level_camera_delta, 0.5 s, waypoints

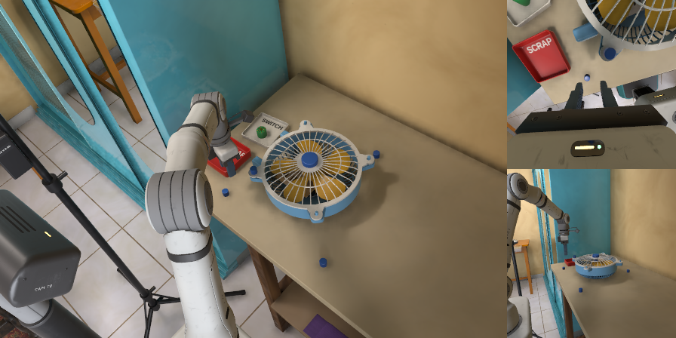R -224 970 778, -1 100 1, 53 1 -85, 33. Camera 1095, -12 78 61, 99 16 0

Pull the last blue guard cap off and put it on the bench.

R565475498
